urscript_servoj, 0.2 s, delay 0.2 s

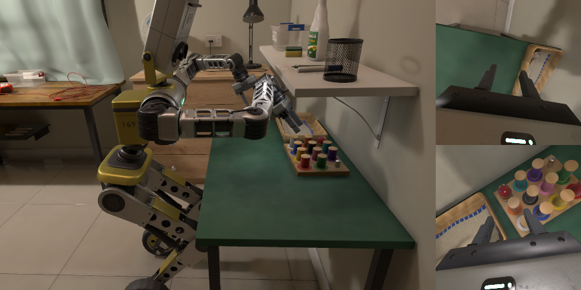R joints 86 2 -78 81 43 -106 91, 548 11 812, 61 -25 -76, -38 -92 0, 64. L joints 134 76 -118 127 -91 78 -43, 409 294 830, 42 -3 -91, 90 -6 42, 49. Torso joints 175. Base. Camera 246 -1012 1212, -1 91 -42, 100 0 -3
servoj([1.5086, 0.0273, -1.3531, 1.4207, 0.7447, -1.8502, 1.5869]) # right
rq_move(107) # right
servoj([2.3398, 1.3201, -2.0616, 2.2214, -1.5892, 1.3679, -0.7496]) # left
rq_move(141) # left
set_torso([0.175])
set_base([0.000, 0.000, 0.0000])

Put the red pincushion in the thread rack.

servoj([1.6283, 0.1549, -1.4473, 1.7612, 0.9937, -1.8261, 1.7020]) # right
rq_move(72) # right
servoj([2.3432, 1.3189, -2.0589, 2.2200, -1.5850, 1.3721, -0.7503]) # left
set_torso([0.173])
set_base([0.000, 0.000, 0.0005])
